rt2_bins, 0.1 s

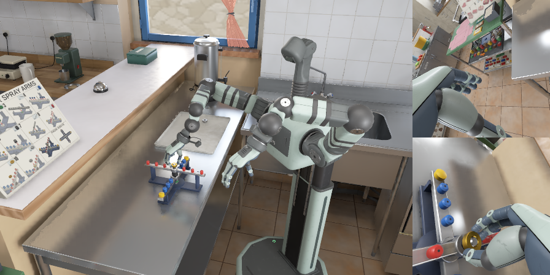R 533 -229 122, 0 0 -100, 100 -6 0, 23, tips 12 22 104, 21 57 105, 5 57 105, -8 36 46. L 494 268 354, 0 0 -100, -100 0 0, 81, tips 13 10 103, 18 -89 104, 3 -89 105, -11 -90 102. Base. Camera 975 1039 1005, -38 -79 -49, -90 43 0

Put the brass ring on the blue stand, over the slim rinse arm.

0 128 128 126 128 128 128 230 128 128 128 128 128 128 128 128 128 128 128 128 128 128 128 128 128 128 0 128 128 128 128 128 128 128 128 128 128 128 128 128 128 128
